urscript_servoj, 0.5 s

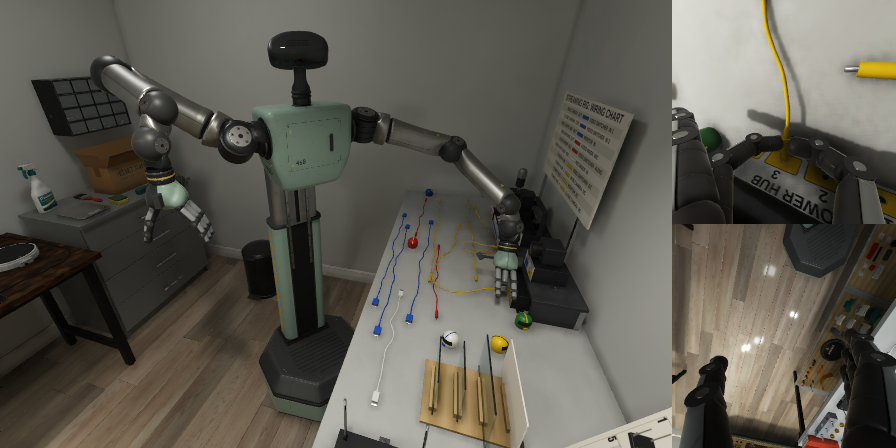R joints 32 130 -26 136 -72 31 56, 268 -470 366, 0 0 -100, 42 91 0, 126, tips 0 -75 145, 23 74 147, 0 74 147, -23 74 147. L joints 69 55 -103 56 -40 23 49, 605 464 13, 26 -32 -91, -59 70 -41, 2, tips 0 12 128, 23 -99 132, 0 -8 130, -23 -103 128. Torso joints 816. Base. Camera 1088 -478 764, -77 44 -46, 51 86 -2
servoj([0.5509, 2.2721, -0.4620, 2.3746, -1.2506, 0.5379, 0.9771]) # right
rq_move(0) # right
set_thumb([0.000, -0.075, 0.145]) # right
set_index([0.023, 0.074, 0.147]) # right
set_middle([0.000, 0.074, 0.147]) # right
set_ring([-0.023, 0.074, 0.147]) # right
servoj([1.2034, 0.9554, -1.7964, 0.9705, -0.6997, 0.4045, 0.8511]) # left
rq_move(251) # left
set_thumb([0.000, 0.012, 0.128]) # left
set_index([0.023, -0.099, 0.132]) # left
set_middle([0.000, -0.008, 0.130]) # left
set_ring([-0.023, -0.103, 0.128]) # left
set_torso([0.816])
set_base([0.000, 0.000, 0.0000])

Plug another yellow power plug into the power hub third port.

servoj([0.5444, 2.2694, -0.4542, 2.3740, -1.2515, 0.5379, 0.9817]) # right
servoj([1.2064, 0.9337, -1.8030, 0.9130, -0.7007, 0.4316, 0.8359]) # left
rq_move(255) # left
set_thumb([0.000, -0.008, 0.113]) # left
set_index([0.023, -0.103, 0.128]) # left
set_middle([0.000, 0.024, 0.101]) # left
set_ring([-0.023, -0.103, 0.129]) # left
set_base([0.000, 0.000, 0.0004])
